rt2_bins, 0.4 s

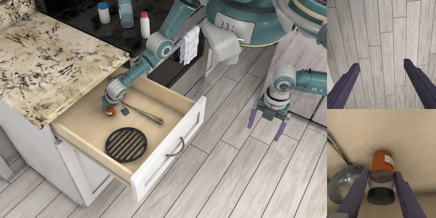R 312 -424 53, -17 -47 -86, 93 -36 1, 45. L 225 200 236, 0 0 -100, 0 100 0, 80. Camera 883 273 999, -54 -39 -75, -57 82 -1

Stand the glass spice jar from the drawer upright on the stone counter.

0 127 128 128 128 128 128 148 128 128 128 128 128 128 0
